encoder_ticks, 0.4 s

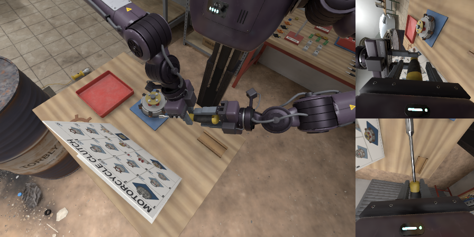R joints 92 30 -99 113 -57 7 71, 383 41 1068, -9 44 -90, -98 -22 -1, 27. L joints 46 79 -74 131 -23 11 -36, 374 75 1084, 20 -85 -49, -11 48 -87, 60. Torso joints 861. Base. Camera 637 122 1539, -42 -21 -88, -52 85 4
3091,2393,919,3333,1403,2123,2852,27,2574,2951,1205,3542,1786,2177,1639,60,861,0,0,2048

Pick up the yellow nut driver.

3091,2393,919,3333,1403,2124,2851,0,2570,2934,1202,3538,1787,2162,1636,60,861,0,0,2048
